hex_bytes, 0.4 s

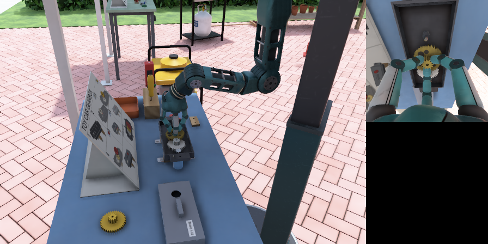R -24 619 921, 0 100 0, 92 0 -39, 18, tips 0 -16 153, 15 9 152, -15 9 153. Base. Camera 727, 1 54 84, 100 -1 0

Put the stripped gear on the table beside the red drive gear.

80480A723800800800FAB800800800800800800800800800800800800
